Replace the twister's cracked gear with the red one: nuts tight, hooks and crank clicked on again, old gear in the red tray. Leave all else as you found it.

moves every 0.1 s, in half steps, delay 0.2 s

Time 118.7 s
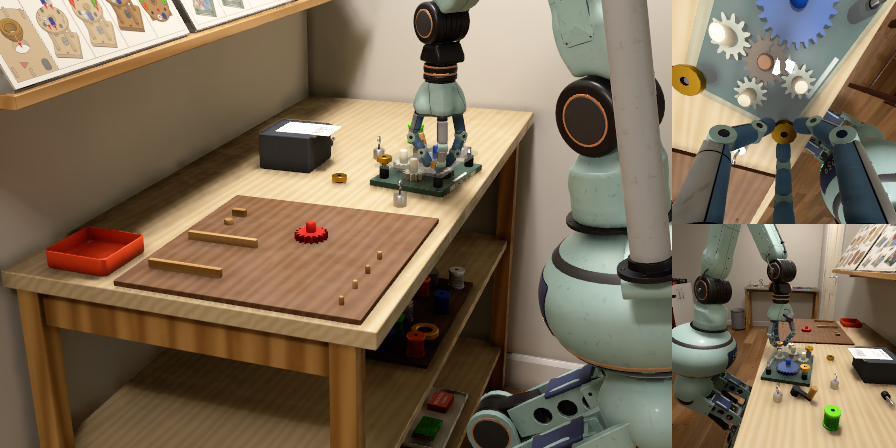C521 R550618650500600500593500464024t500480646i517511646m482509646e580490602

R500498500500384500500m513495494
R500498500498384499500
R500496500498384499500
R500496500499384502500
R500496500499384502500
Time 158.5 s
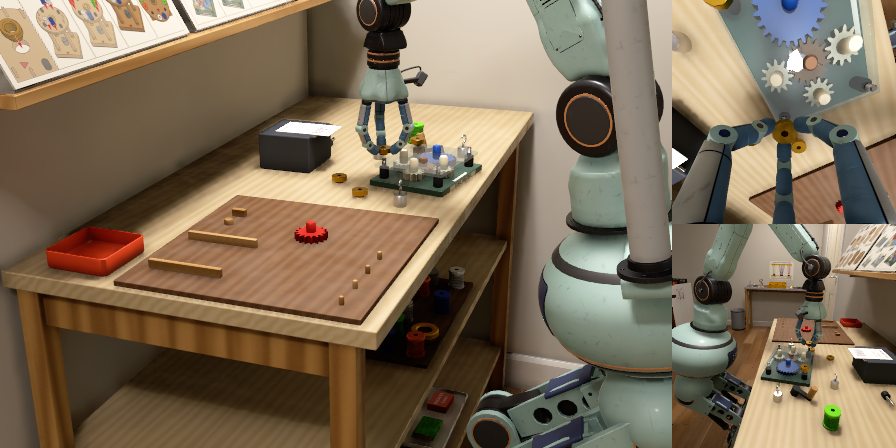C521 R525613663500600501509501400024t500481646i518510646m483510646e569497612

R463500471500592500500
R463506471500594500500
R462510473500594500500
R462512473499594502500
R465514472499592502500
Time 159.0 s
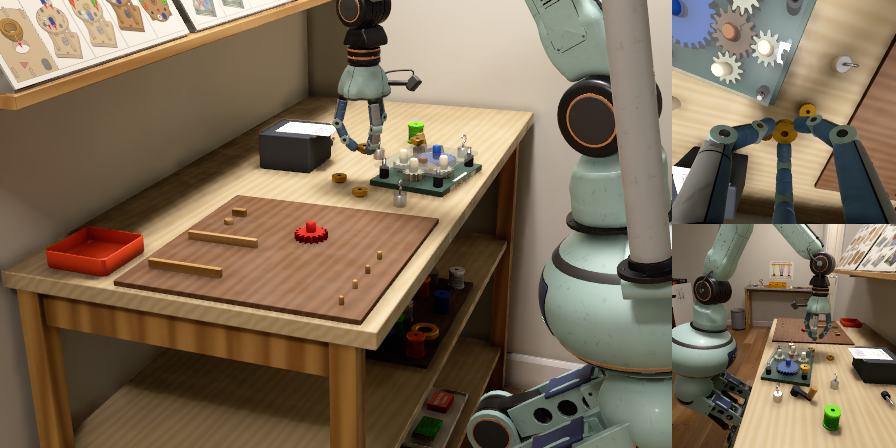C521 R515611656500600501434501425024t500481646i518510646m483510646e567497610

R465516472502594501500
R464520474502596501500
R466522475499594502500
R468524476499596502500
R469528477501596503500
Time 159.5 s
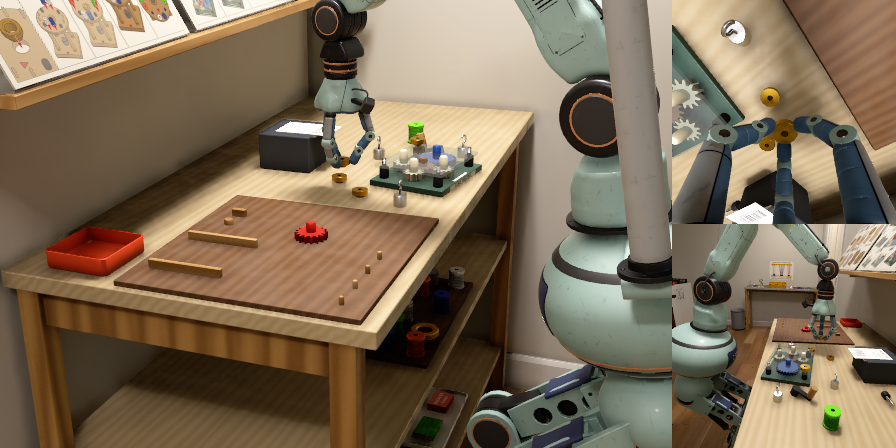C521 R505616649501600501400501506024t500481646i518510646m483510646e561500609

R473530479501590503500
R482534483500572500500
R486536488500548500500
R493532496499524502500
R498522499i484492492m512493494
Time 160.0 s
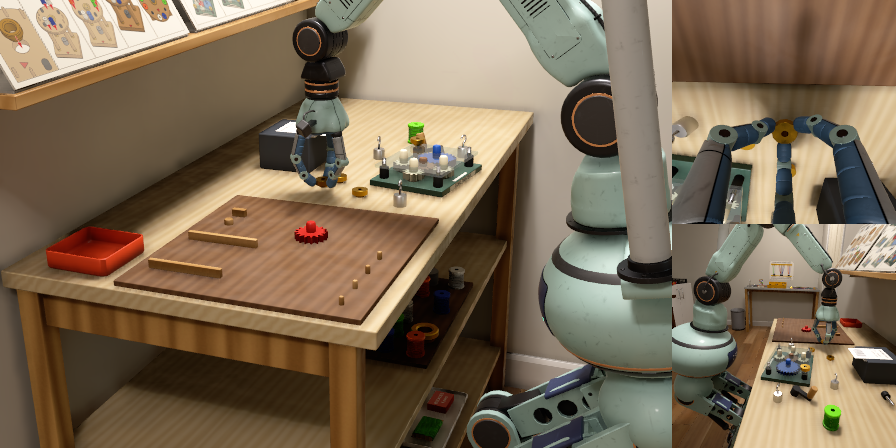C521 R497624643501600501437500578024t500481646i518510646m483510646e554505610

R500512500
R501504498500500500500
hold
Rt501509496i488492494m512495495
Rt500507497i491494496m509496496
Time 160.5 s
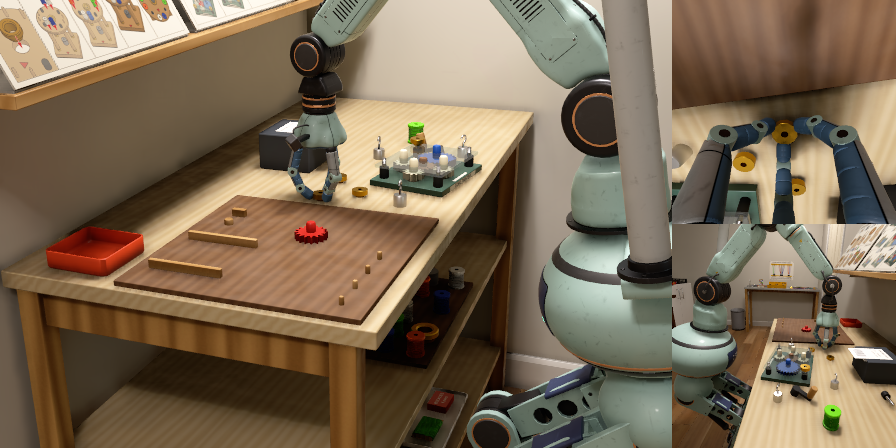C521 R496629642500600500446500584024t500481646i518511646m483509646e552507611

Rt500502499i497498499m503499499
Rt500499500i501501500m499500500
R500502500500498500500t500497500i503501500m498501500
R499498502t500495500i504502500m496502500
R501484503500500500500t500492500i506503500m494504500
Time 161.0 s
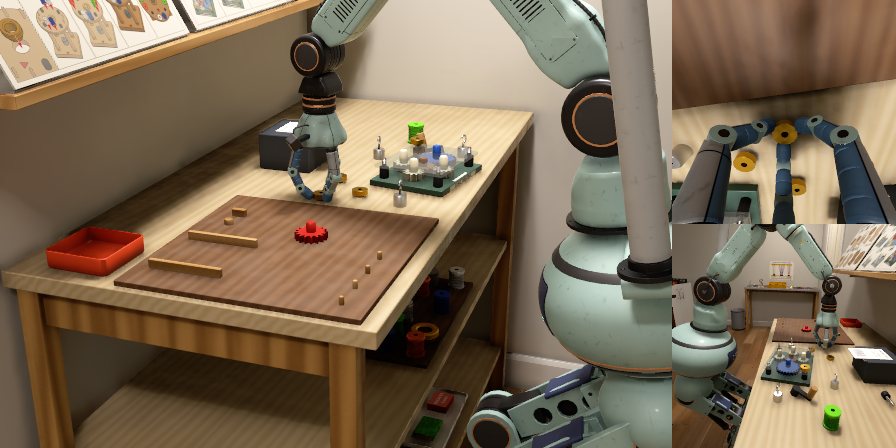C521 R496629642500600500446500584026t500480646i518512647m481510647e552507611

R506466506500508500500t500494500i504502500m496503500
R522456523500540500500t500497500
R536458542500572500500
R546464554500594500500
R551470562500608500500
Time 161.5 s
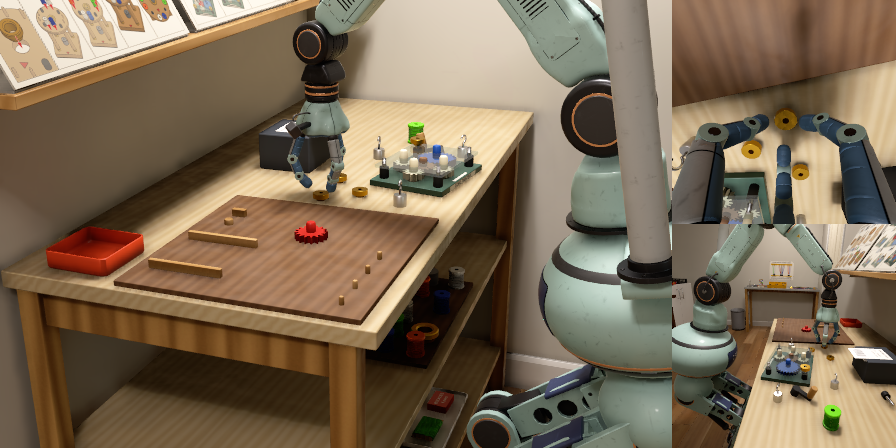C521 R498623644500600500458500591040t500472646i524515646m476514647e555504610

R554476563501610498500
R553478565501612498500
R553480565502612501500
R555482566502614501500
R556484564501612498500
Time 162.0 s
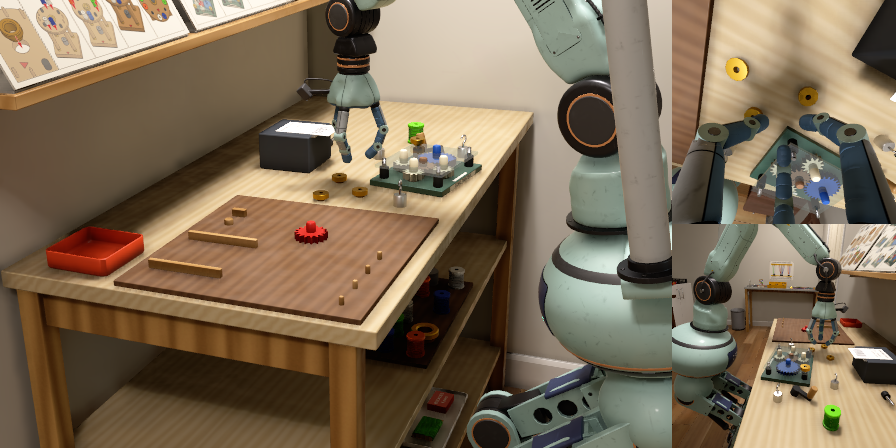C521 R513615661500600500553500585040t500472646i524515646m476514647e564500614

R556486564501612498500
R557488567501614498500
R557490567501612498500
R557492567501614498500
R554496563503606499500
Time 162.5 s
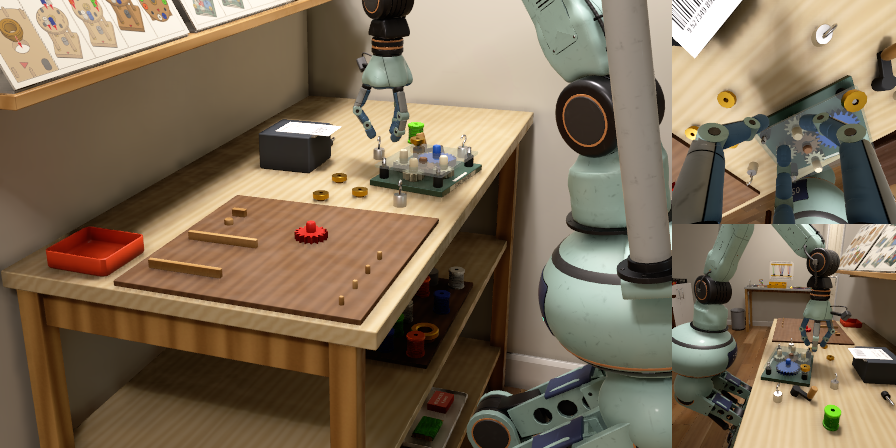C521 R528610679500600500600500492040t500472646i524515646m476514647e569500619

R546502554503578499500
R532508538500542500500
R518508521500518500500
hold
hold
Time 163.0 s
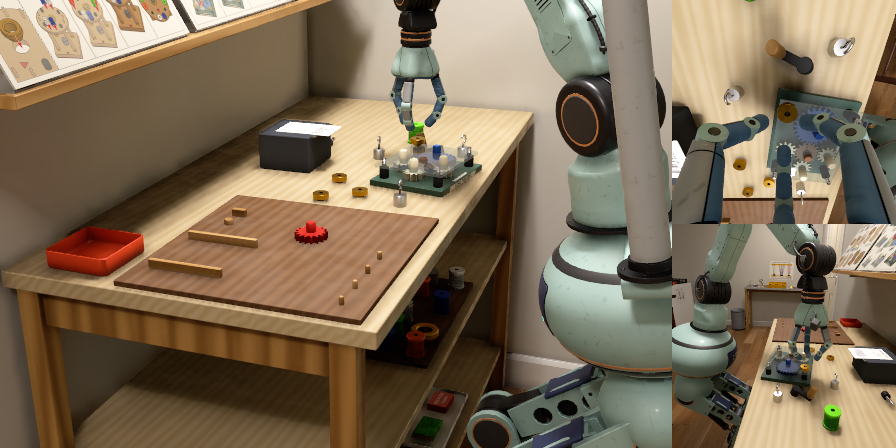C521 R542610695500600500563500422040t500472646i524515646m476514647e572502627

hold
R500516500
R502534501
R500538500
R501530498
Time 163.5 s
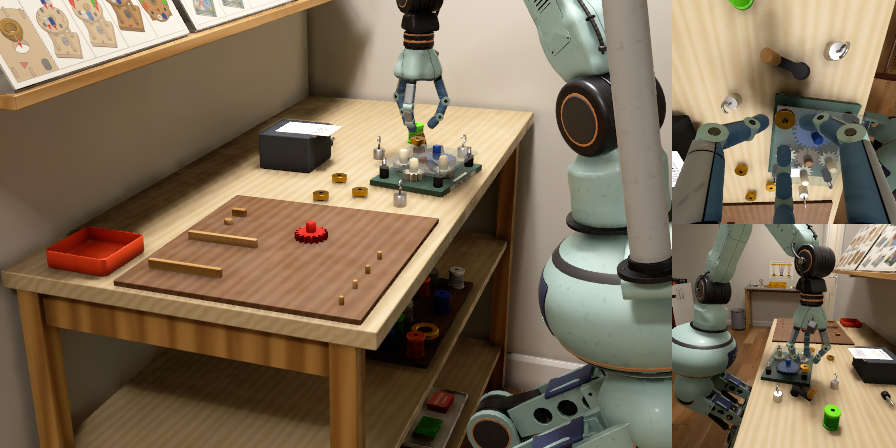C521 R543612695500600500561500421040t500472646i524515646m476514647e572503628

R500518500
hold
hold
hold
Rt500505500i496497500m504498500
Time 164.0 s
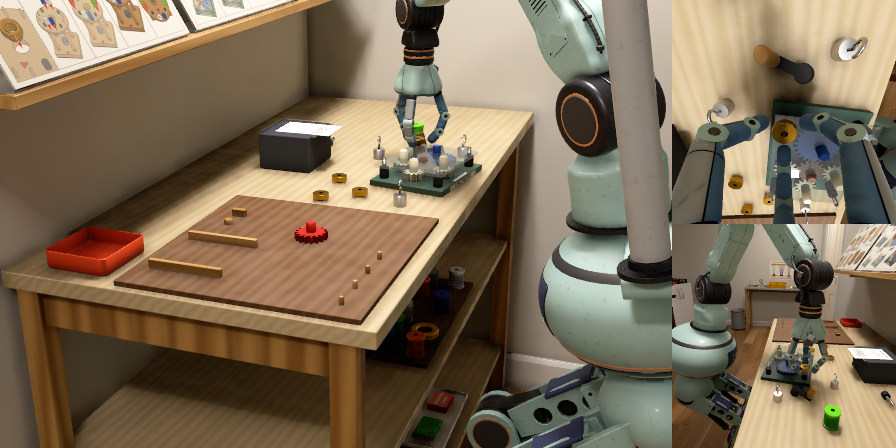C521 R543618695500600500562500421040t500472646i524515646m476514647e571505631

hold
R500500500500498500500i496497500m504498500
R500500500500496500500t500505500i496497500m504498500
Ri496498500m504498500
R500500500500496500500t500504500i496498500m504497500
R500500500500488500500t500501500i499499500m501499500
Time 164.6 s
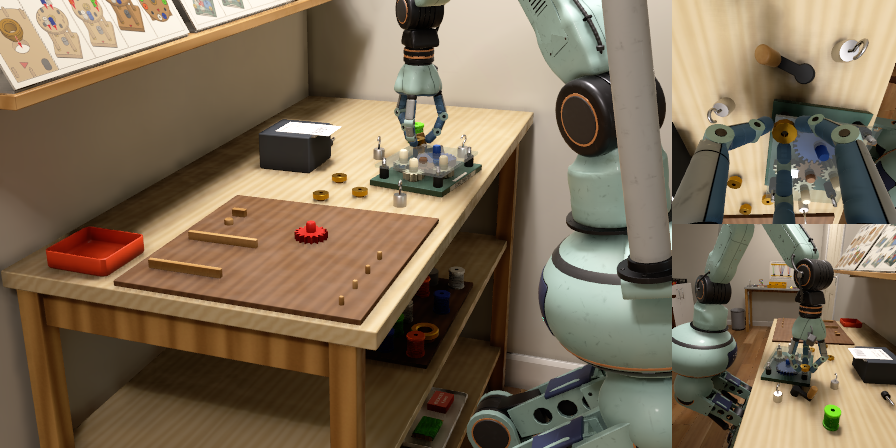C521 R543618695500600500563500422028t500479646i520511647m481511647e571505631

R500500500500472500500t500506497i492495496m507496496
R500500500500436500500t500511495i485491492m515492492
R500500500500402500500m514493493
R500498500500384500500i487490493m515494493
R500498500500382500500t500512495i485489492m517493492
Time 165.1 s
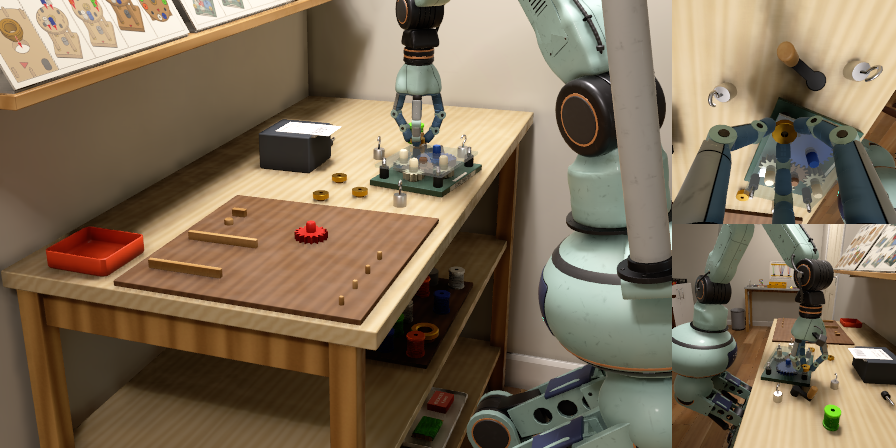C521 R543618695500600500587500450024t500481646i517511646m482509646e571505631

R500498500500386500500t500513493i484488490m518492490
R500498500500382500500t500514494i483488490m519491490
R500498500500384500500
R500498500500384500500
R500498500498384499500
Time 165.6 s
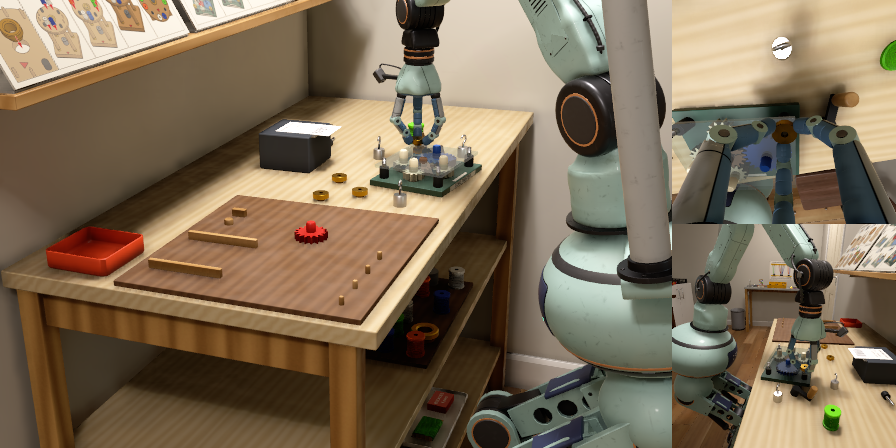C521 R543618695500600500583500556023t500481646i517511646m483509646e571505630

R499498502498382499500
R499498502500384500500
R500498500500382500500
R498498499500382500500
R497498501500380500500
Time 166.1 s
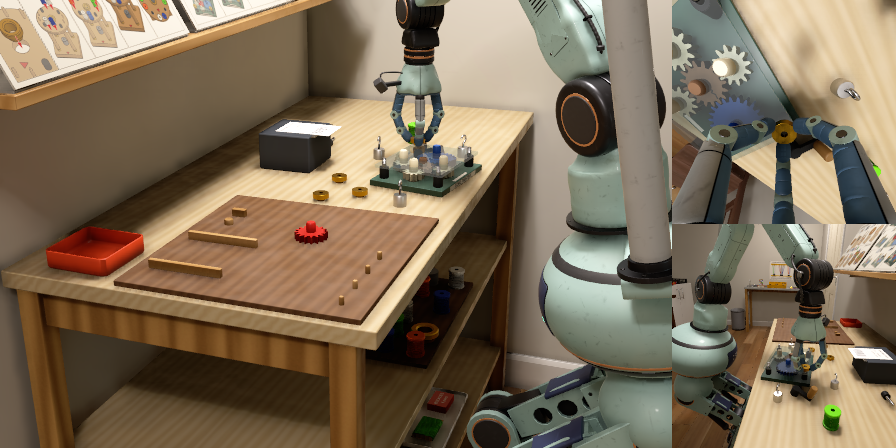C521 R543618695500600500487500599023t500481646i517510646m482509646e571505631

R498498499500382500500
R498498499500384500500t500514493i484488490m520493490
R498498499498384499500
R498498499498382499500
R498498499500382500500
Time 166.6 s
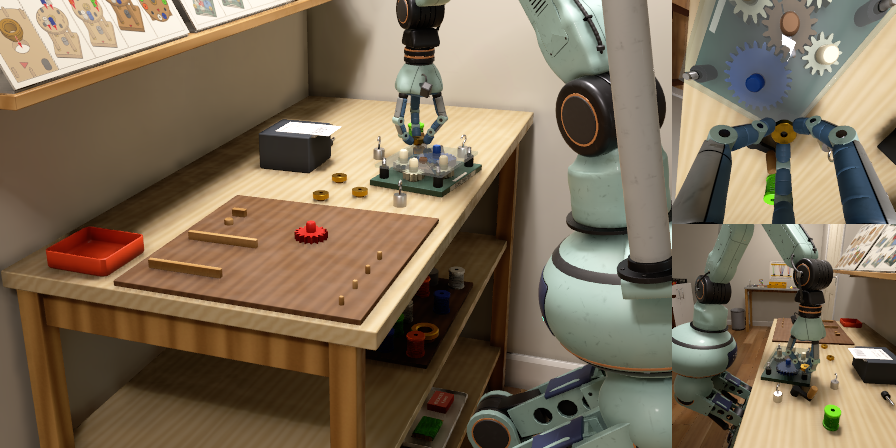C521 R543618695500600500405500532023t500481646i517510646m483509646e571505630

R498498499500382500500
R498498499500382500500
R498498499500380500500
R499498497500382500500
R501498498500390500500
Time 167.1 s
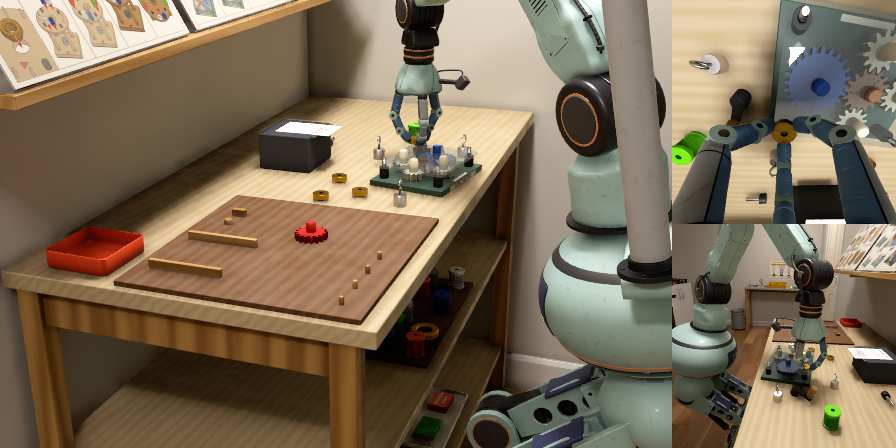C521 R543618695500600500430500429023t500480646i518509646m484510646e571505631

R500498500500434500500t500515493m517492491
R500498500500476500500
Rt500512495i485490492m515493493
Rt500512494
Rt500510495i487492493m512494494
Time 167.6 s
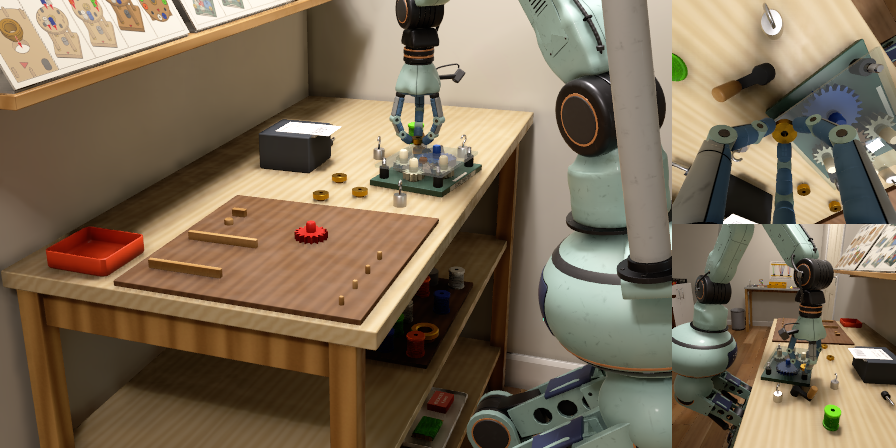C521 R543618695500600500486500401024t500480646i518510646m483510646e571505630

Ri487492494
hold
R501498498
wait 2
Rt500505498i493496497m506497497
R500498500500504500500t500501500i500500501m501500500
R500498500500514500500t500498500i502501500m498501500
R500498500500530500500t500496500i504502500m497502500
R500500500500566500500t500496499m497502499
R500500500500600500500
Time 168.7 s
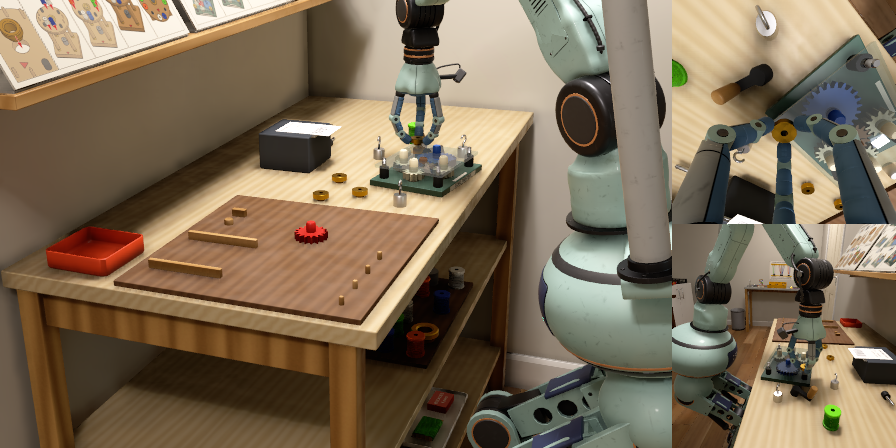C521 R543618695500600500478500402028t500478647i520510647m482511647e571505630

R500500500500612500500t500499500i501502500m497501500
R500500500500614500500t500499501
R500500500500618500500m498501501
R500500500500618500500
R500500500500618500500
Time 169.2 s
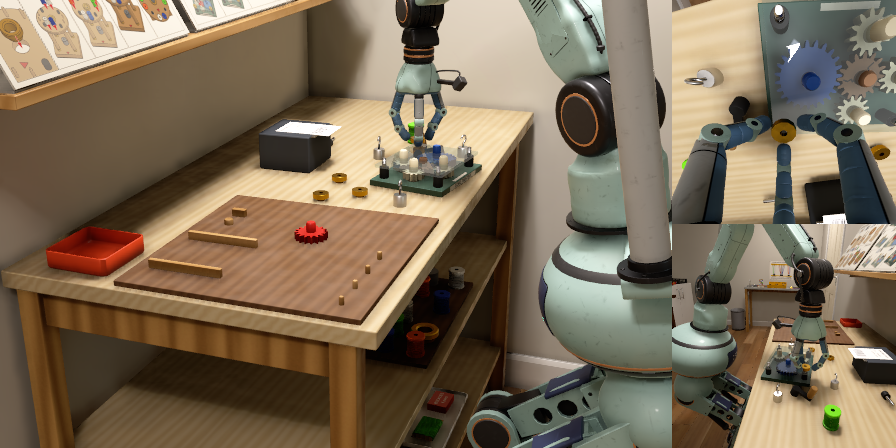C521 R543618695500600500408500462035t500474646i523513647m478513646e571505630

R500500500500616500500
R500500500500618500500
R500500500502618501500
R500500500502616501500
R500500500500616500500
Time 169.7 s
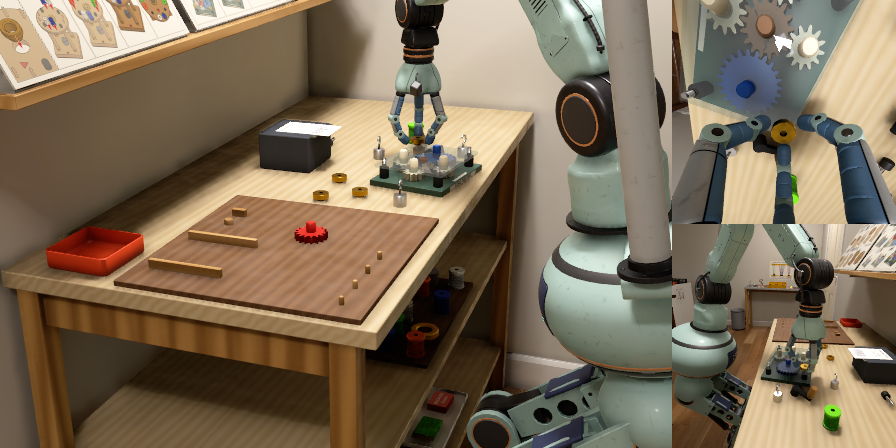C521 R543618695500600500426500568036t500474647i523513647m477513647e571505630

R500500500500614500500
R500500500500614500500
R500500500502618501500
R500500500502616501500
R501500498500616500500
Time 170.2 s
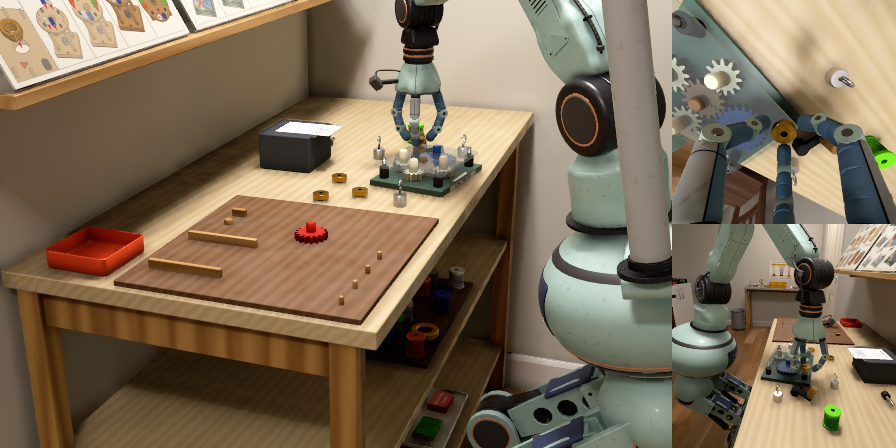C521 R543618695500600500528500596036t500474647i523513647m477513647e571505630

R500500500500618500500
R500500500502616501500
R500500500502616501500
R500500500500618500500
R500500500500618500500
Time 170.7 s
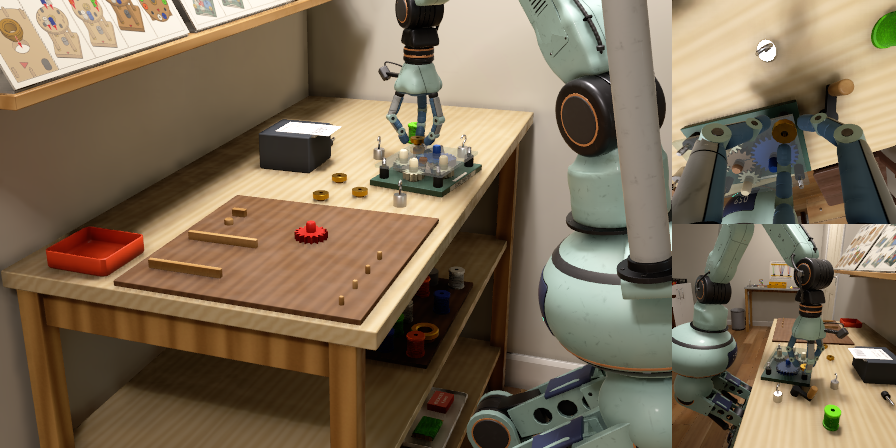C521 R543618695500600500598500518036t500474647i523513647m477513647e571505630

R500500500500618500500
R500500500500610500500
R500500500500566500500
R500500500501524498500
hold
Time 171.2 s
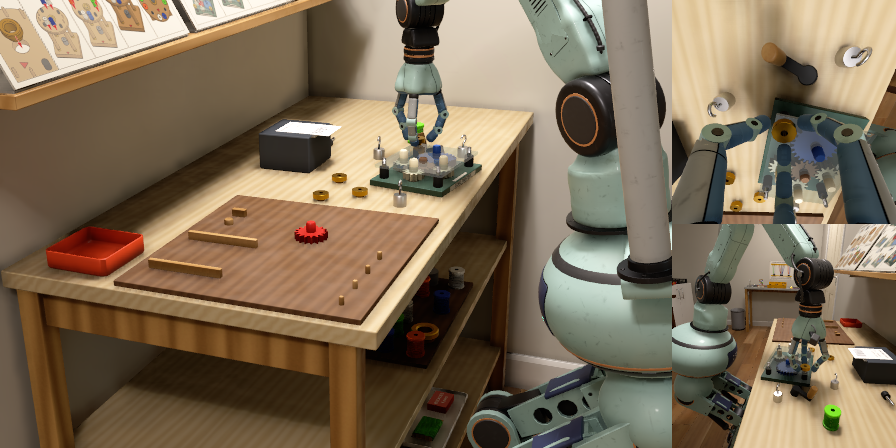C521 R543618695500600500564500423036t500474647i523513647m477513647e571505630

hold
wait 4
R500502500
hold
hold
hold
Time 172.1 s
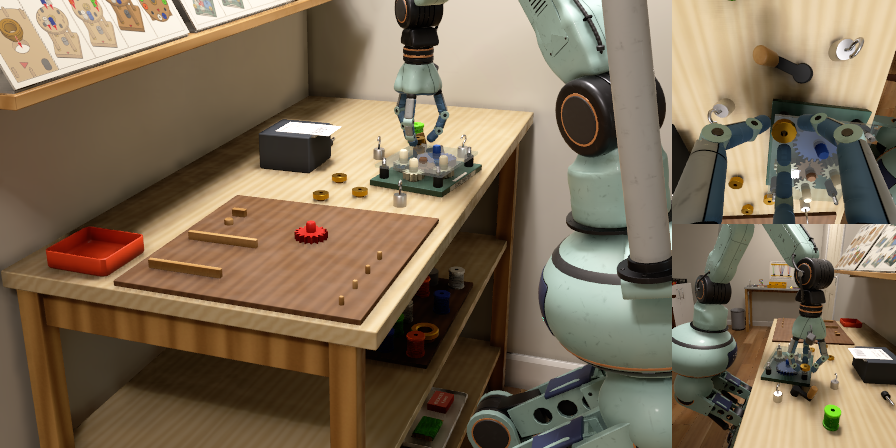C521 R543618695501600500561500421036t500474647i523513647m477513647e571505630

Rt500505500i495497500m505497500
R500500500500498500500
Rt500506500i495497500m505497500
R500500500500496500500t500506500i494497500m505497500
R500500500500486500500t500502499i497498499m502499499
R500500500499472502500t500505497i492495496m507496496
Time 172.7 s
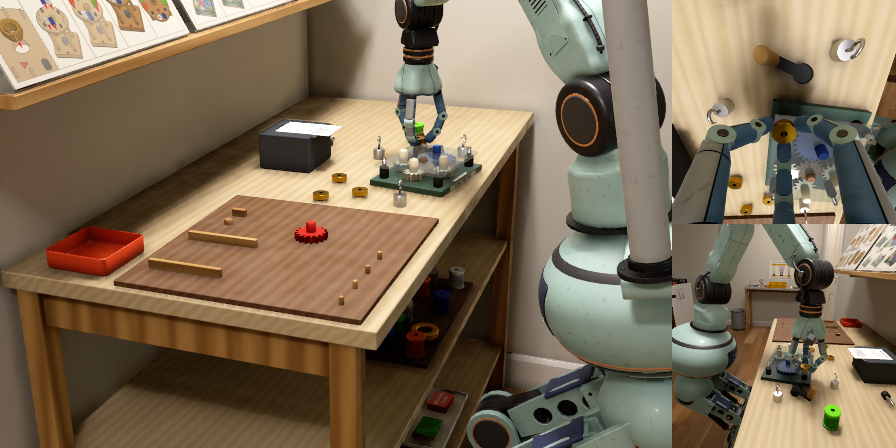C521 R543618695501600500562500422028t500479647i519511648m481511647e570505630

R500500500499436502500t500509495i487492492m513493493
R498500499500400500500t500512494i485490491m515492492
R498498499500386500500t500511495i486490492m515493493
R500498500500382500500
R500498500500382500500
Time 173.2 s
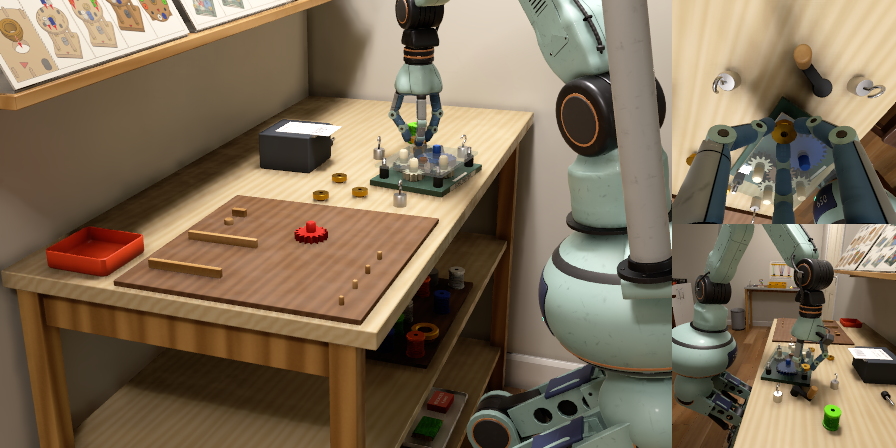C521 R543618695500600500595500469025t500480646i517511647m482509646e571505630

R498498499500384500500m515494493
R498498499500384500500
R500498500498382499500
R500498500498384499500
R500498500500384500500
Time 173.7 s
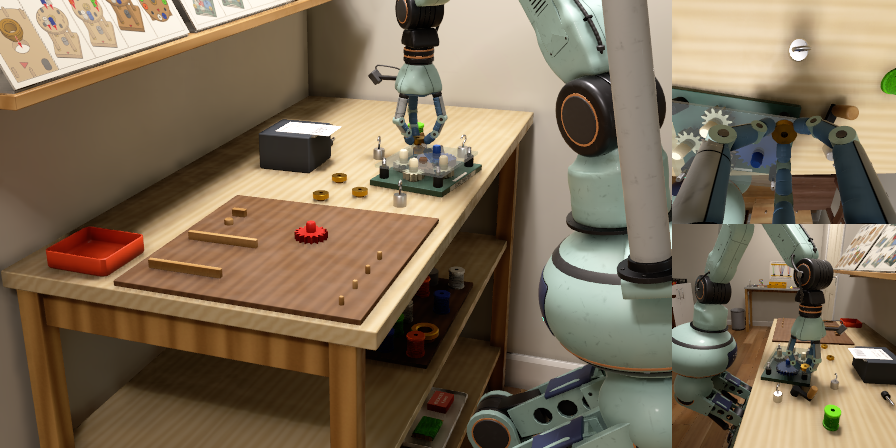C521 R543618695500600501569499572025t500480646i517511647m482510646e571505630

R500498500500382500500
R498498499498382499500t500510496i487489493
R498498499498382499500
R500498500500382500500
R500498500500384500500
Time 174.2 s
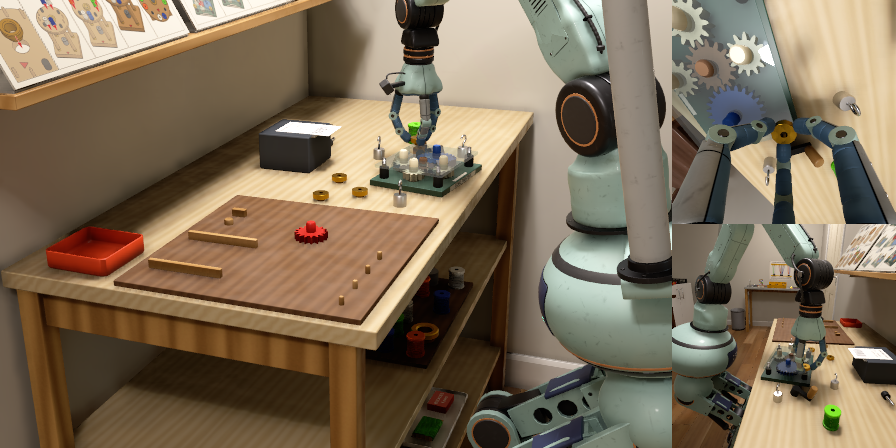C521 R543618695500600500465500594024t500480646i517511646m482510646e571505630

R500498500498382499500
R500498500498384499500
R500498500500384500500
R500498500500384500500
R498498499500382500500
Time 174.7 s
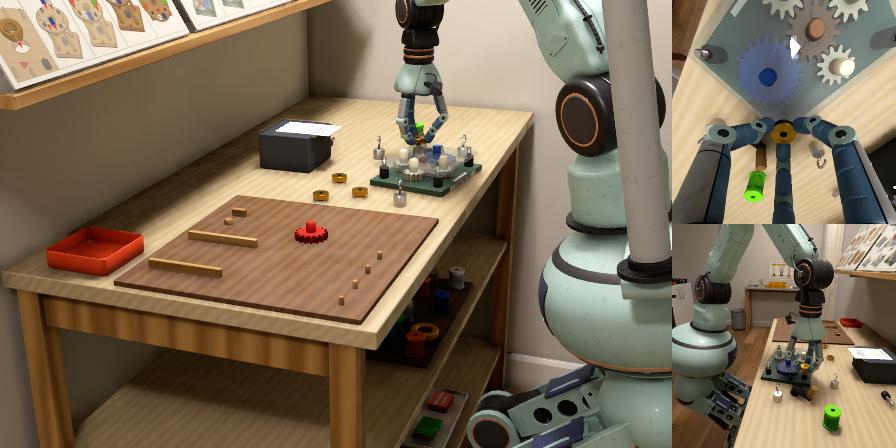C521 R543618695500600500400500510024t500479646i517510647m482509646e571505630

R498498499500384500500
R500498500500384500500t500511495i488490493m515495493
R500498500500382500500
R500498500500390500500
R500498500500434500500
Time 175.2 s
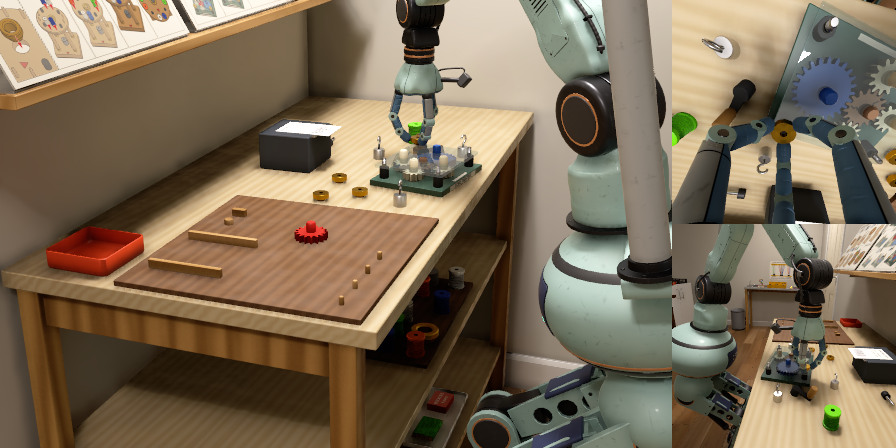C521 R543618695500600500448500415024t500479646i518510647m483510646e571505630

R500498500500476500500
hold
hold
hold
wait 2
R500496500
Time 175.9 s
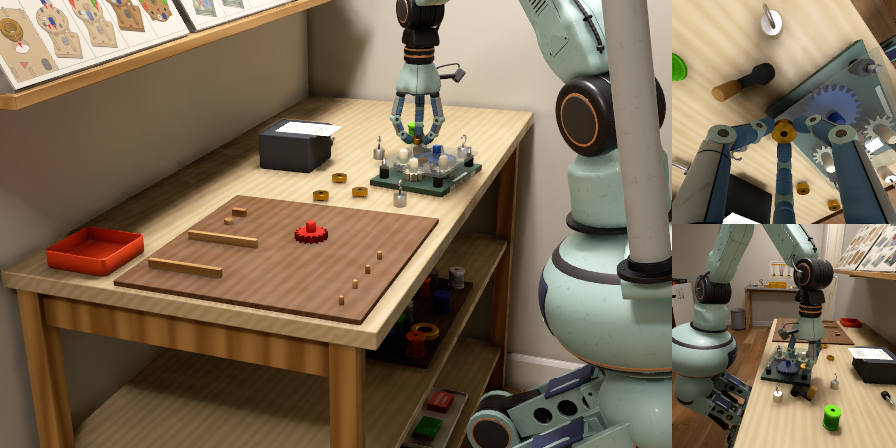C521 R543618695500600500487500401025t500480646i518510647m483510646e571505630

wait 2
R500498500500502500500t500508497i489493495m510495496
R500498500500504500500t500503499i496497499m504498499
R500496500500514500500t500499500i501500500m499501500
R500498500500530500500t500497500i503501500m498502500
R500498500500566500500t500495499i504502499m496502499
R500500500500600500500
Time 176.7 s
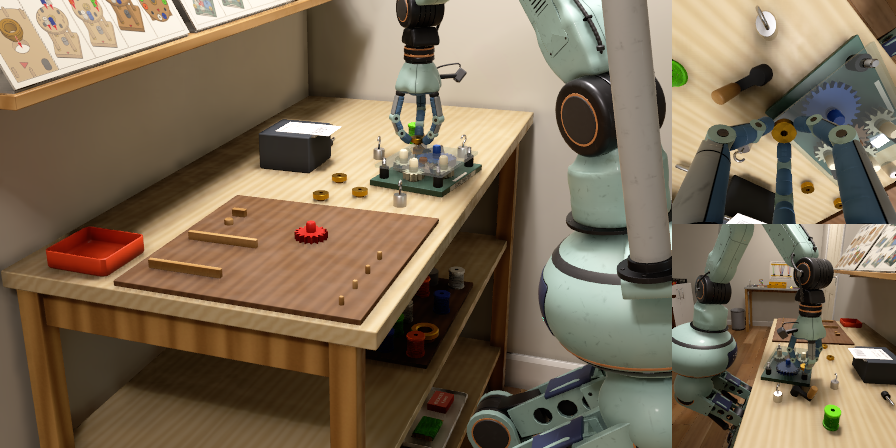C521 R543618695500600500478500402028t500478647i520511648m482511647e571505630

R500500500500612500500t500498500m497501500
R501500498500614500500i501501500
R501500498500618500500
R500500500500616500500i500501500
R500500500500616500500t500499500
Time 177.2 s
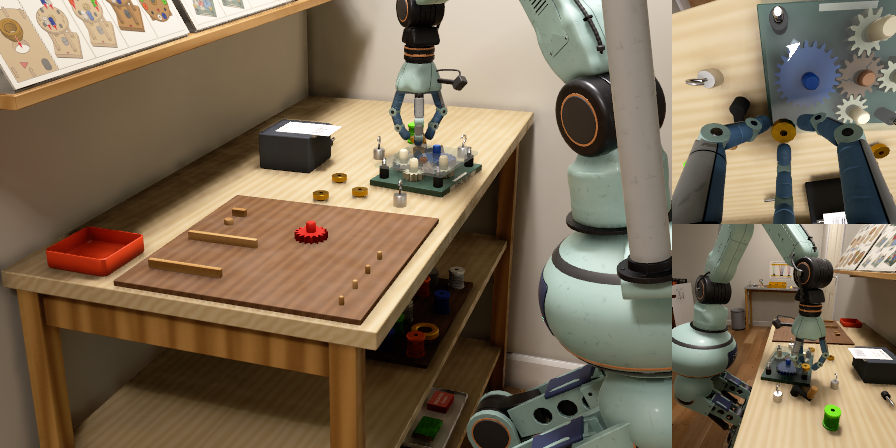C521 R543617695500600500407500463036t500474646i523512647m478513646e571505630

R500500500500620500500
R500500500500616500500
R500500500500616500500
R500500500500618500500
R500500500500618500500
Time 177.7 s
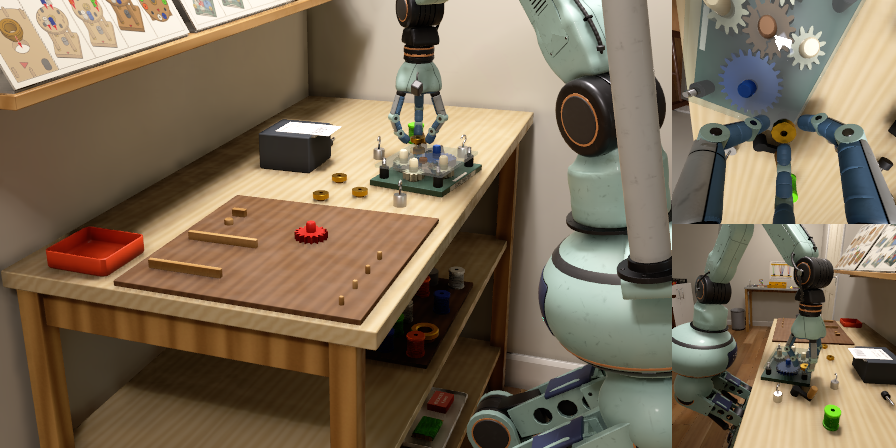C521 R543617695500600500425500567037t500473646i523513647m478513646e571505630

R500500500502616501500
R500500500502618501500
R500500500500618500500
R500500500500616500500
R500500500502616501500
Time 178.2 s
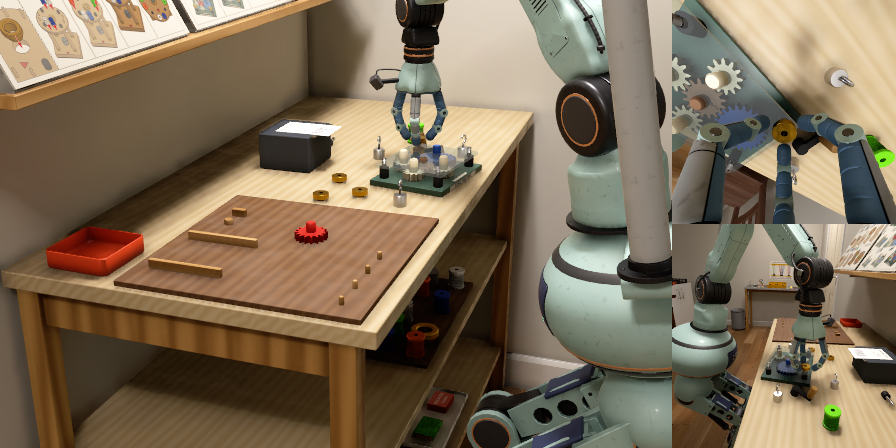C521 R543617695500600500528500596037t500473646i523513647m478513646e571505630

R500500500502616501500
R500500500500618500500
R500500500500618500500
R500500500500614500500
R500500500502616501500
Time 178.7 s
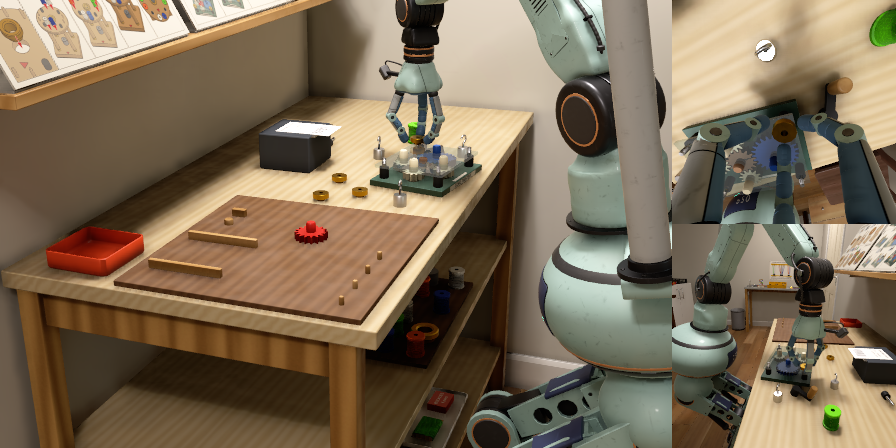C521 R543617695500600500599500516037t500473646i523513647m478513646e571505630

R500500500502618501500
R500500500500610500500
R500500500500568500500
R500500500500522500500m499500500
hold
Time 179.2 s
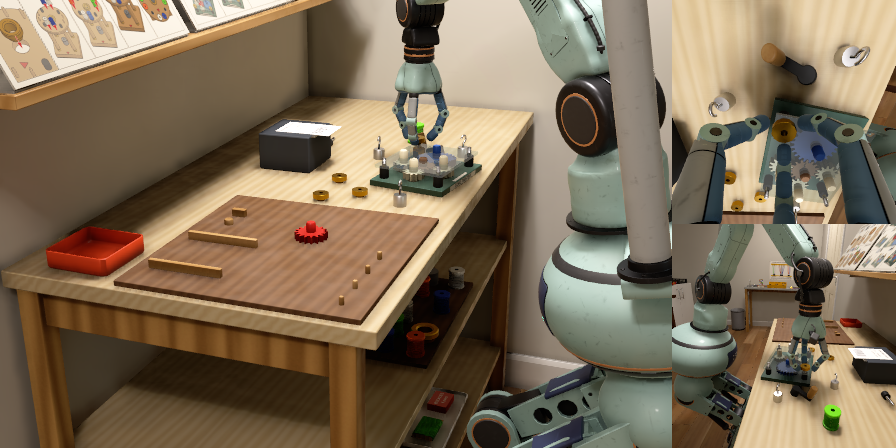C521 R543617695500600500564500423037t500473646i523513647m478513646e571505630

hold
hold
hold
R500502500
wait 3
Rt500505500i496497500m504498500
R500500500500498500500
Ri495497500m504498500
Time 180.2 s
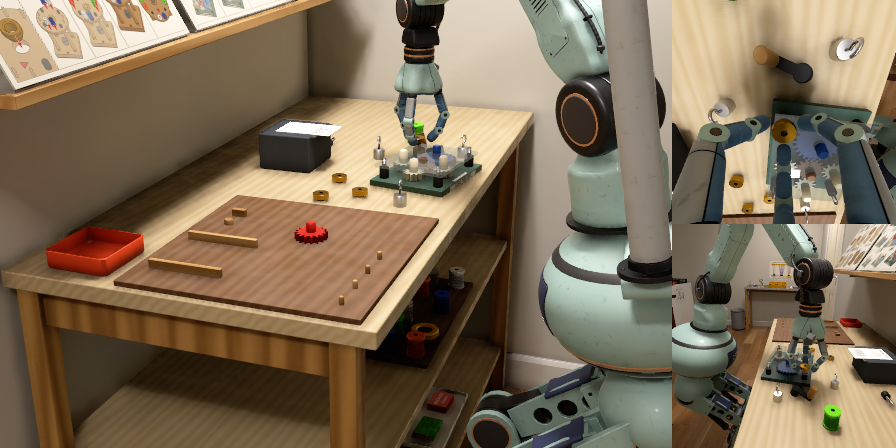C521 R543618695500600500561500421037t500473646i523513647m477513646e571505630

R500500500500496500500t500505500i495498500m504498500
R500500500500486500500i498499500m504498500
R498500499500472500500t500499500i500500499m502499500
R498500499500436500500t500504498i494496497m505497497
R500500500500400500500t500507496i489493494m509495495
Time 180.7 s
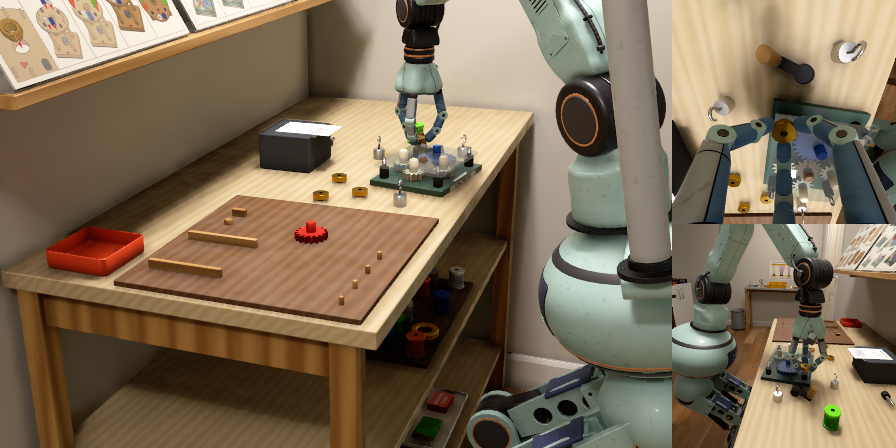C521 R543618695500600500566500424027t500479647i518511647m481510647e571505630

R500500500500386500500t500509496i488491494m510495495
R500500500500382500500t500509496i487490494m511495495
R500500500500382500500t500510496i487489493m513495494
R499500502500382500500i486489493
R499500502498384499500m514495494
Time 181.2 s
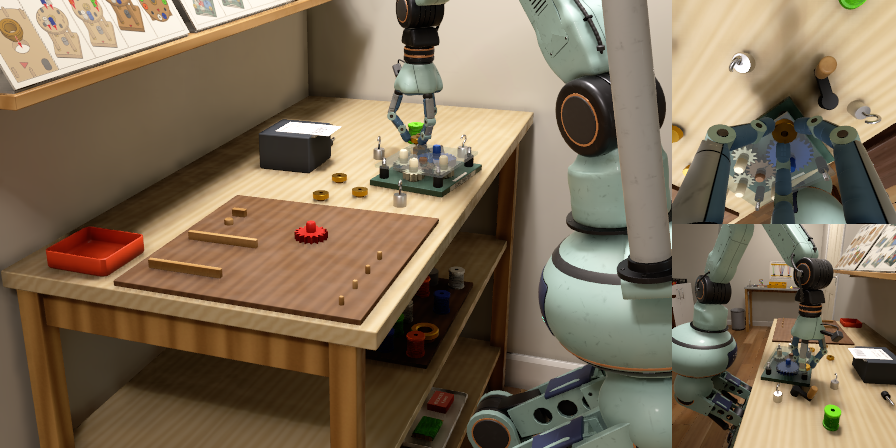C521 R543618695500600500600500502025t500480646i518511646m482509646e571505630

R500500500498384499500
R498500499500382500500
R498500499500384500500
R498500499500384500500
R497500501498380499500
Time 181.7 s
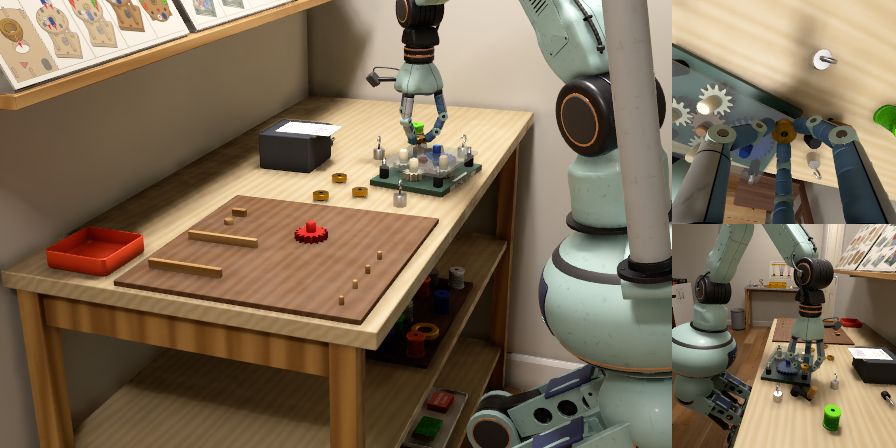C521 R543618695500600500541500591024t500480646i517511646m483510646e571505630

R498500499498382499500
R498500499500382500500
R498500499500382500500
R498500499498384499500i488489493
R498500499498382499500
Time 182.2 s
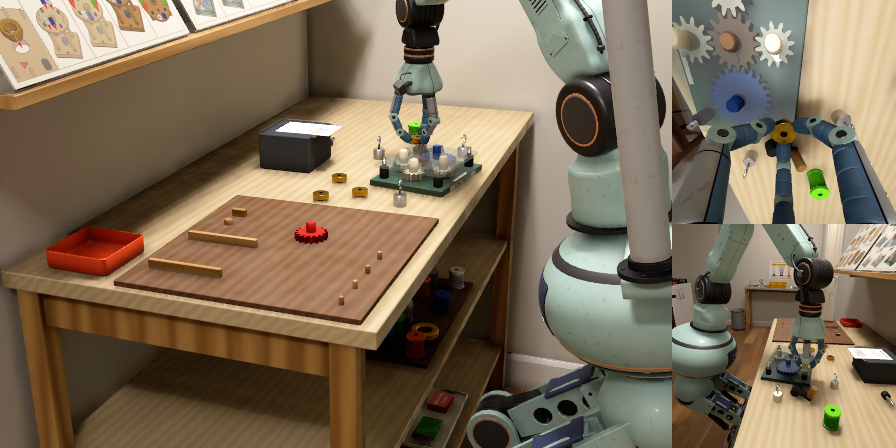C521 R543618695500600501436499577024t500480646i517510646m482510646e571505630

R498500499500384500500
R500500500500384500500
R501500498498382499500
R501502498498382499500
R500502500500382500500
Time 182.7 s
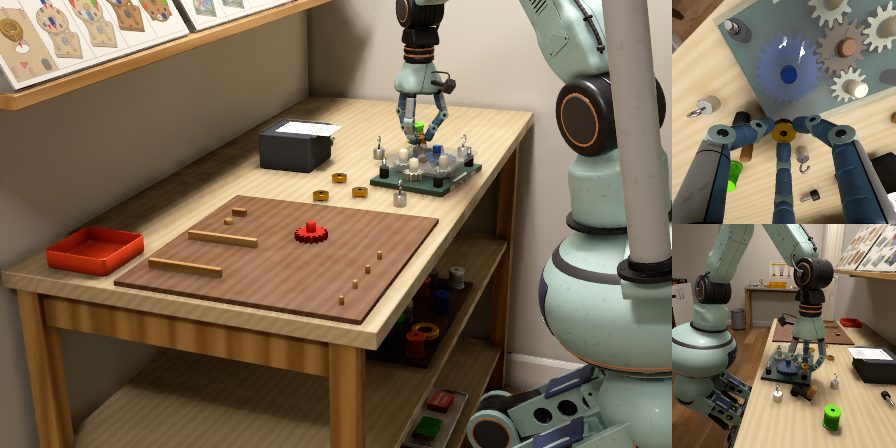C521 R543618695500600500403500477024t500479646i518509646m483509646e571505630

R500500500500382500500
R500500500500390500500
R500502500500432500500
R500502500500476500500
hold
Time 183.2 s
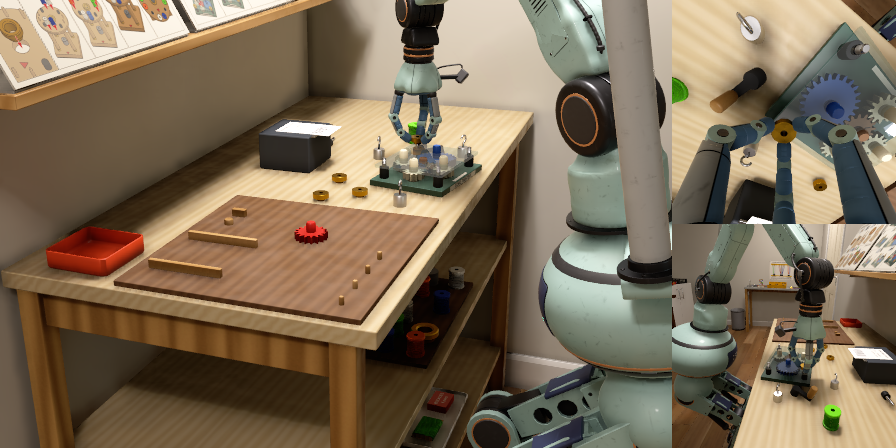C521 R543618695500600500476500403024t500479646i518509647m484510646e571505630

hold
R500500500500502500500t500508497i489493495m509496496
R500500500500506500500t500503499i496498499m503498499
R500502500500514500500t500499500i501500500m499501500
R500502500500530500500t500497500i503502500m497502500
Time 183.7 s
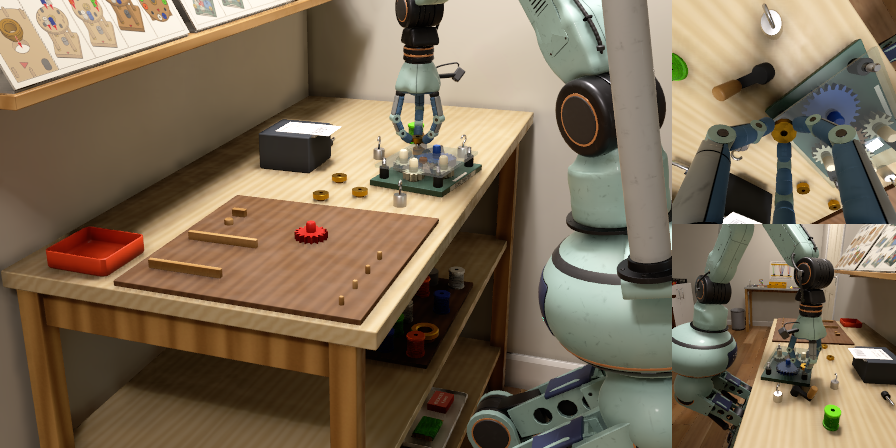C521 R543618695500600500486500401024t500479646i518509647m484510646e571505630

R500502500500566500500t500495500i503502500m496502500
R500500500500600500500
R500500500500614500500t500498500i502502500m497501500
R500500500502616501500m498501500
R500500500502616501500m498501500
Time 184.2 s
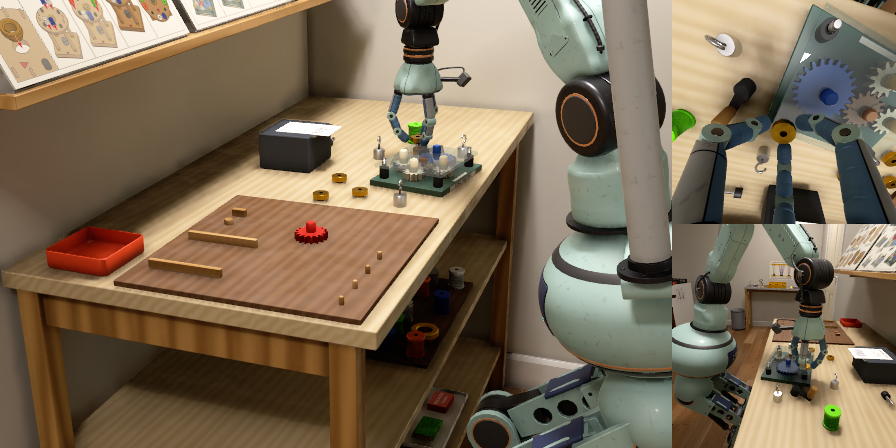C521 R543618695500600500432500427034t500474646i522511647m480512646e571505630

R500500500500616500500i500501500
R500500500500616500500
R500500500500618500500
R500500500500616500500
R500500500500616500500
